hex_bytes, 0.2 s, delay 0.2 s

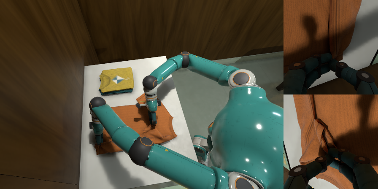R 43 845 335, 9 84 -54, -13 55 83, 0, tips 0 -3 142, 12 3 145, -12 3 144. L -241 845 229, -12 87 -48, 20 -45 -87, 0, tips 0 5 142, 12 -6 144, -12 -7 145. Base. Camera 1660, -2 85 52, 100 2 0

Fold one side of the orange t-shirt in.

800800800800800800FFF8008008008008008008008008008027DC7F57E37E5800FFF800800800800800800800800800800800800
